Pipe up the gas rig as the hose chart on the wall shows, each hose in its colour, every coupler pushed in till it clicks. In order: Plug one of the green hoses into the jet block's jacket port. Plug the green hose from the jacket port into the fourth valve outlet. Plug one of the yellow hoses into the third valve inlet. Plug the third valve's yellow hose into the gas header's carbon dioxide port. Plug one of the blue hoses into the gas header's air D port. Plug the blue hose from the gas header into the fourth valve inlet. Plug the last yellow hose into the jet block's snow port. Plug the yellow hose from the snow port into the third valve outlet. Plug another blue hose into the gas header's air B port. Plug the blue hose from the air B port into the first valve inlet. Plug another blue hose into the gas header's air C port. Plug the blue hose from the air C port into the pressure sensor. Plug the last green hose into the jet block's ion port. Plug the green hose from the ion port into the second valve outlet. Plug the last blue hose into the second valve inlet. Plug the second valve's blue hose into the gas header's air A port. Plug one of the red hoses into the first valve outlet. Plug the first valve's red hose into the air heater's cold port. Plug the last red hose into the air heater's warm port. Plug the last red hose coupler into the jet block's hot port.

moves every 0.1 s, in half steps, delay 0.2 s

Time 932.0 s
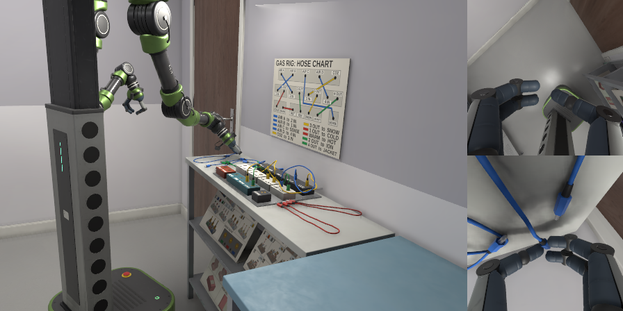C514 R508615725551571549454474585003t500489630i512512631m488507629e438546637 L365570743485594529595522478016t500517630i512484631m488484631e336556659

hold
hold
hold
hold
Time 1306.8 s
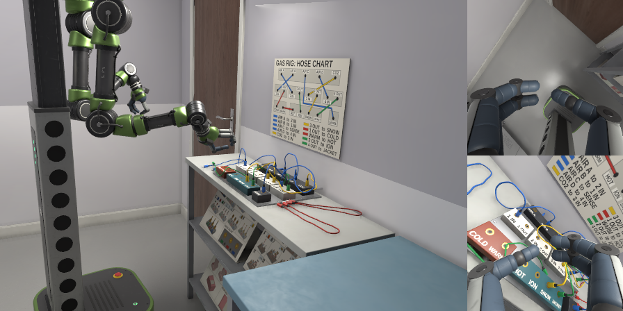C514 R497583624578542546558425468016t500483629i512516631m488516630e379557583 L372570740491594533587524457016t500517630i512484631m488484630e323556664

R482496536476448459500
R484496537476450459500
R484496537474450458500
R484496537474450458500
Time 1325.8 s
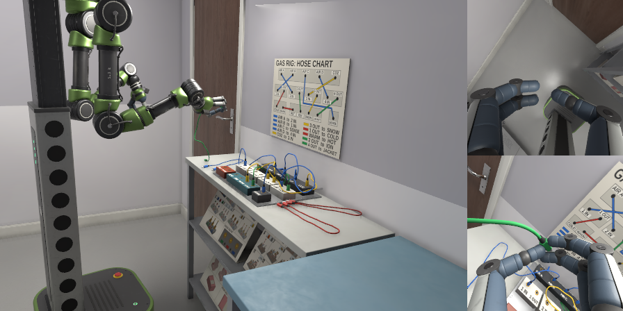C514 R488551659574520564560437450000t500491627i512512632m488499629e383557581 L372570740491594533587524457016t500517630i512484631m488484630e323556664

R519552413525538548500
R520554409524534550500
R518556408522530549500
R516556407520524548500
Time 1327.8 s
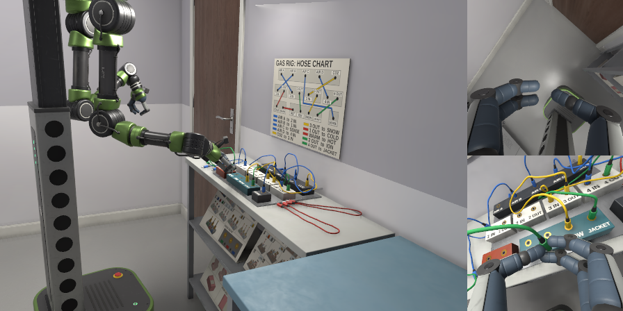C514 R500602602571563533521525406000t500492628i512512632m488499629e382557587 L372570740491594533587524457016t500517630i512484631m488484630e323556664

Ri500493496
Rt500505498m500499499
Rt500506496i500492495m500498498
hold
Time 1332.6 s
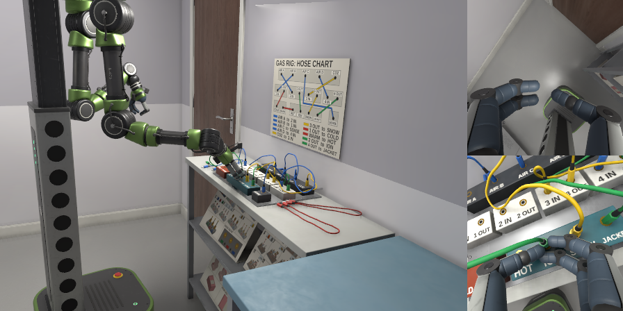C514 R508610606559578521516514402000t500491628i512512632m488498628e393557584 L372570740491594533587524457016t500517630i512484631m488484630e323556664

R500504500
R498504499
hold
hold
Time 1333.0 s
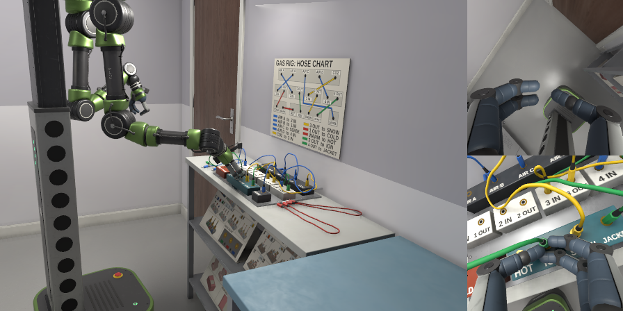C514 R508610606559578521516514402000t500491628i512512632m488498628e393557584 L372570740491594533587524457016t500517630i512484631m488484630e323556664

R496502498
hold
hold
hold
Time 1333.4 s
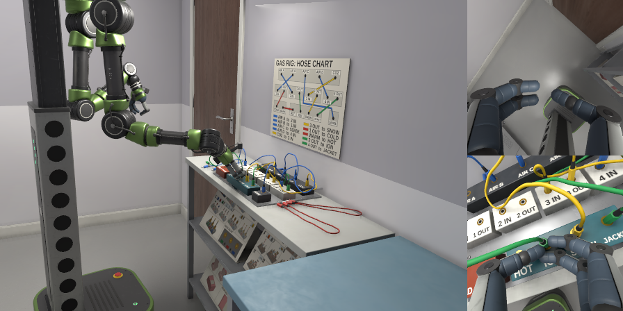C514 R509611606559578521516514402000t500491628i512512632m488498628e393557584 L372570740491594533587524457016t500517630i512484631m488484630e323556664

hold
R496504498t500512492i500487493m500494496
R496506498t500518486i500481489m500489492
Rt500520483i500479487m500488490
hold
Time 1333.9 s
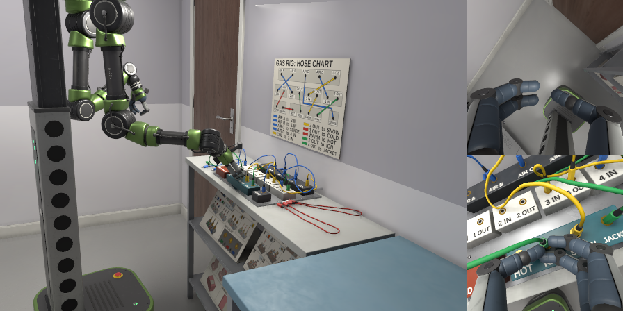C514 R508611606559578521516514402000t500491628i512512632m488497628e393557584 L372570740491594533587524457016t500517630i512484631m488484630e323556664

Rm500490492
hold
hold
R498508499
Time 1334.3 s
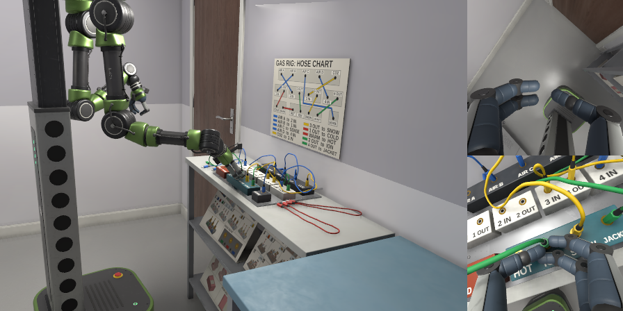C514 R508611606559578521516514402000t500492627i512512632m488495627e393557584 L372570740491594533587524457016t500517630i512484631m488484630e323556664

R497512501
hold
hold
hold
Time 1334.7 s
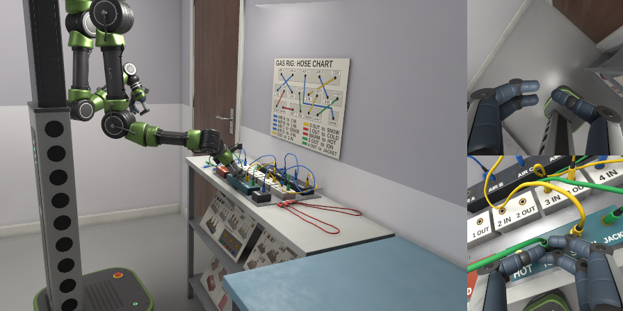C514 R509611606559578521516514402000t500492627i512512632m488495627e393557584 L372570740491594533587524457016t500517630i512484631m488484630e323556664

R496510498501500503500
hold
hold
R497512501
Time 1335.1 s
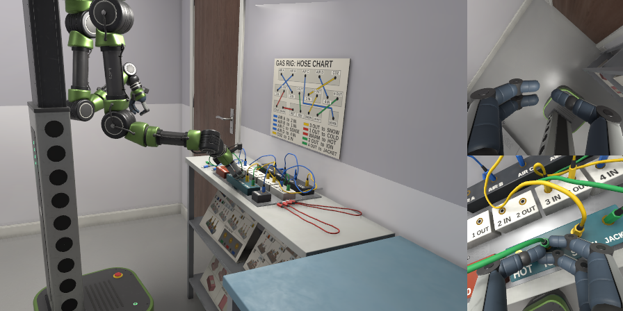C514 R509611606559578521516514402000t500492627i512513632m488495627e394557584 L372570740491594533587524457016t500517630i512484631m488484630e323556664

Rt500519485i500478485
hold
hold
hold
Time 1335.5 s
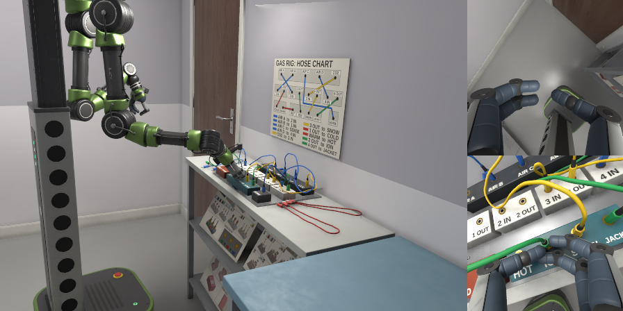C514 R509611606559578521516515402000t500492627i512513632m488495627e394557584 L372570740491594533587524457016t500517630i512484631m488484630e323556664

hold
R495510497
hold
R497510496
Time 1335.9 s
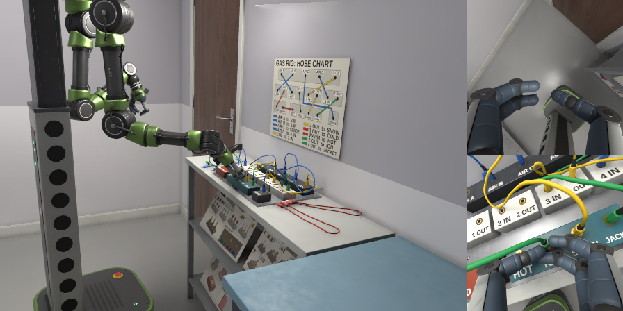C514 R509611606559578521516515402000t500492627i512513632m488495627e394557584 L372570740491594533587524457016t500517630i512484631m488484630e323556664

R499510497
R500510500
hold
R497510501
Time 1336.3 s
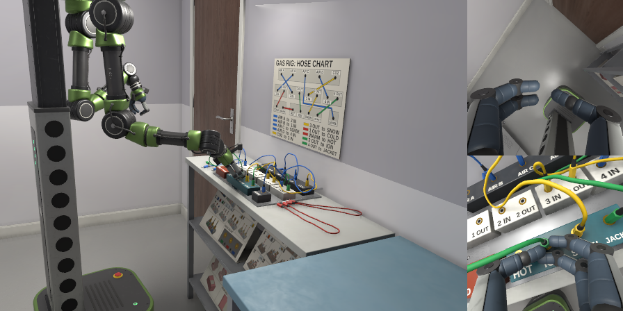C514 R509611606559578521516515402000t500492627i512513632m488495627e394557584 L372570740491594533587524457016t500517630i512484631m488484630e323556664

R495510502t500518486
R496510500
R496510498
hold
hold
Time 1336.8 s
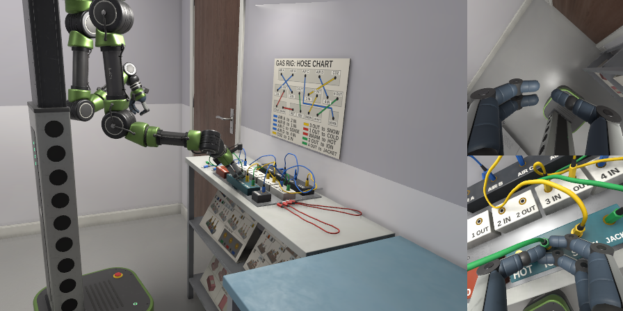C514 R509612606559578521516514402000t500492627i512513632m488495627e394557584 L372570740491594533587524457016t500517630i512484631m488484630e323556664

R495510497
R493510496
R496512495
R500512496
R501510498
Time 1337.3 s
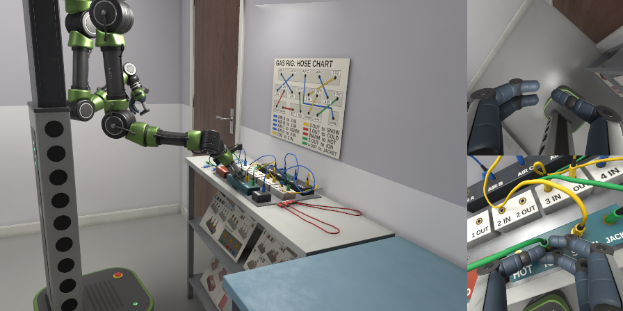C514 R509612606559578521516515402000t500492627i512513632m488495627e394557584 L372570740491594533587524457016t500517630i512484631m488484630e323556664

R501510503
R498510504
R494510504
R494510499t500518487i500477484
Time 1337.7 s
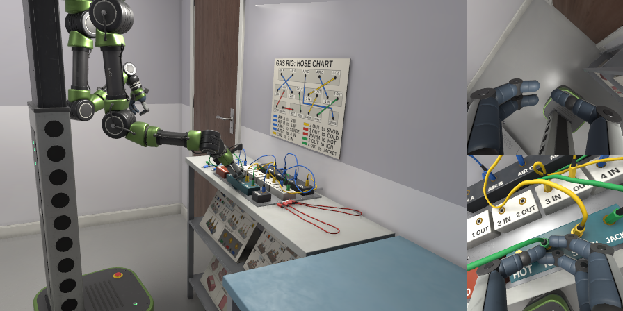C514 R509612606559578521516515402000t500492627i512513632m488495627e394557584 L371570740491594533587524457016t500517630i512484631m488484630e323556664

R495510497
hold
hold
hold
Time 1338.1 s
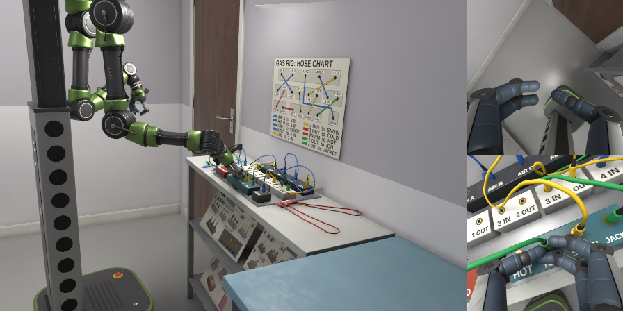C514 R509612606559578521516515402000t500492627i512513632m488495627e394557584 L372570740491594533587524457016t500517630i512484631m488484630e323556664

hold
R496506498t500510494i500487493m500495497
R496502498t500501500i500499500m500499500
R496500498t500498500i500501500m500501500
R496498498t500497499i500503500m500502499
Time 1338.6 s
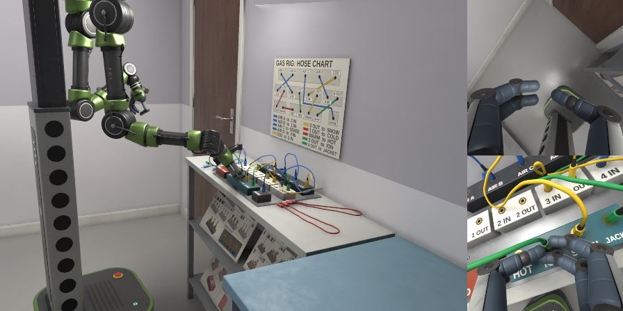C514 R509612606559578521516515402000t500492627i512513632m488495627e394557584 L372570740491594533587524457016t500517630i512484631m488484630e323556664

Rt500497499i500505500m500504499
R496496495t500494501i500506500m500513501
R492496494501500498500t500496502i500502499m500519503
R487494491503500495500t500496502i500499499m500517503
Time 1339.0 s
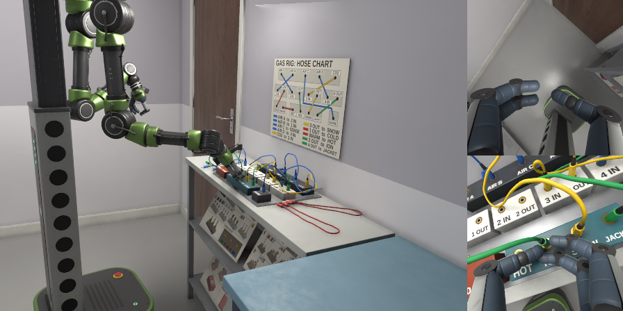C514 R508612606559578521516515402000t500489627i512515632m488497627e393557584 L372570740491594533587524457016t500517630i512484631m488484630e323557664

R483490489505500494500i500498499m500512503
R481486488506500492500m500508502
R485480490507500490500t500499501m500505502
R490476493507500490500m500500501
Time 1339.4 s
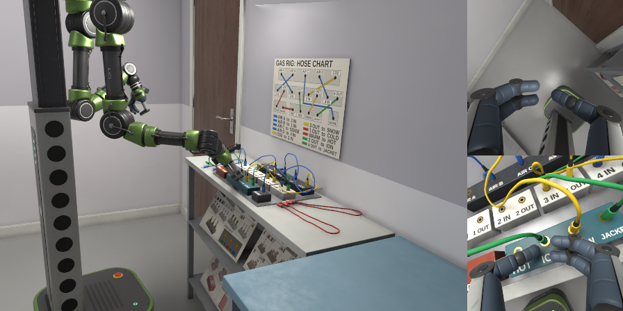C514 R507611605560577522516515402014t500484628i512516631m488514629e391557584 L372570740491594533587524457016t500517630i512484631m488484630e323556664

R494478495506500492500m500498500
R496484498504500493500
R498492499503500495500
R500496500m500499500
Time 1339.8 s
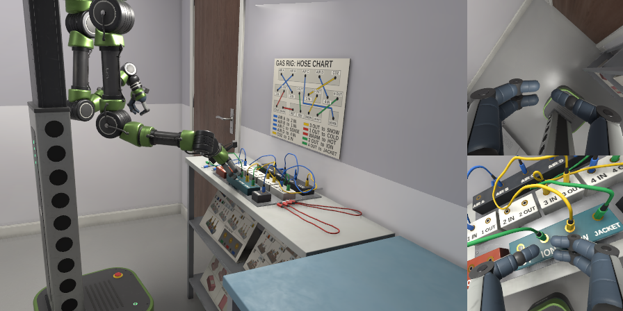C514 R505607603564573525517519403016t500483629i512516631m488518631e388557585 L372570740491594533587524457016t500517630i512484631m488484630e323556664

hold
Rm500499500
hold
hold
